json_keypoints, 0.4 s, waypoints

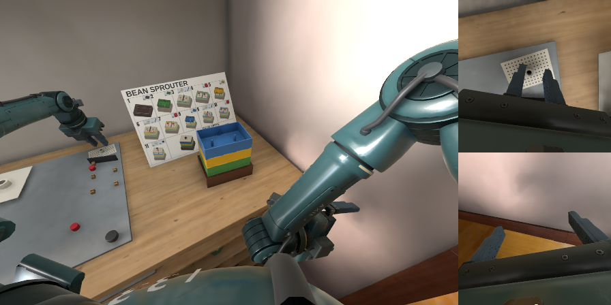R 352 -170 93, 48 -82 -33, 38 -15 91, 110. L 499 654 54, 27 9 -96, 34 -94 1, 30. Base. Camera 110 22 490, 72 19 -67, 26 -97 0
{"right": {"points": [295.1, -72.5, 132.2, 327.7, -160.9, 33.5, 376.9, -179.8, 152.4]}, "left": {"points": [466.6, 643.1, 169.2, 507.9, 629.9, 54.5, 490.9, 677.3, 54.0]}, "base": [0.0, 0.0, 0.000]}

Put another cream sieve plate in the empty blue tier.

{"left": {"points": [460.9, 649.1, 141.5, 502.1, 635.9, 26.8, 485.1, 683.2, 26.3]}, "base": [0.1, 0.2, 0.000]}
